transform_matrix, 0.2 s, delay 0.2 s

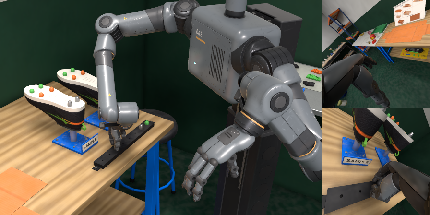R 370 -204 37, 1 0 -100, -15 -99 -1, 22, tips 17 27 124, 25 65 125, 6 66 125, -13 40 66. L 413 472 382, 0 0 -100, -100 0 0, 96, tips 17 13 122, 29 -106 123, 6 -107 125, -18 -107 121. Base. Camera 879 1078 978, -42 -77 -49, -89 45 5
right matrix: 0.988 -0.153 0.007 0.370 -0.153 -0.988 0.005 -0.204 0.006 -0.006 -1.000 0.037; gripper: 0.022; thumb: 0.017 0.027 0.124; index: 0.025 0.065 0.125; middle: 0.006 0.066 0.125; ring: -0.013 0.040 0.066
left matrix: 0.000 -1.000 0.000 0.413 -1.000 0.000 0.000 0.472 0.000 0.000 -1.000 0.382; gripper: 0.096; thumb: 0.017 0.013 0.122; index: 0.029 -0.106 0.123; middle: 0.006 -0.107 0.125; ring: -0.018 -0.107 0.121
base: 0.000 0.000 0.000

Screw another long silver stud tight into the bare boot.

right matrix: 0.988 -0.153 0.010 0.370 -0.153 -0.988 0.006 -0.203 0.009 -0.007 -1.000 0.028; gripper: 0.006; thumb: 0.017 0.035 0.123; index: 0.025 0.056 0.124; middle: 0.006 0.057 0.124; ring: -0.013 0.041 0.066
